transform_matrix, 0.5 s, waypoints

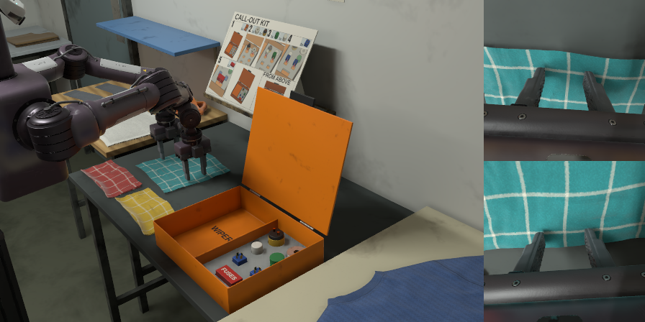R 581 -9 809, 0 0 -100, 99 -16 0, 50. L 613 189 806, -1 0 -100, 99 -17 -1, 49. Base. Camera -310 -1326 1646, 57 69 -45, 75 -66 -6
right matrix: 0.161 0.987 0.001 0.581 0.987 -0.161 0.001 -0.009 0.001 0.001 -1.000 0.809; gripper: 0.050
left matrix: 0.171 0.985 -0.006 0.613 0.985 -0.171 -0.001 0.189 -0.002 -0.005 -1.000 0.806; gripper: 0.049
base: 0.000 0.000 0.000

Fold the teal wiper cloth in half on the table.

right matrix: 0.187 0.982 -0.001 0.582 0.982 -0.187 0.000 -0.011 0.000 -0.001 -1.000 0.795
left matrix: 0.186 0.983 0.000 0.619 0.983 -0.186 0.001 0.192 0.001 -0.001 -1.000 0.794
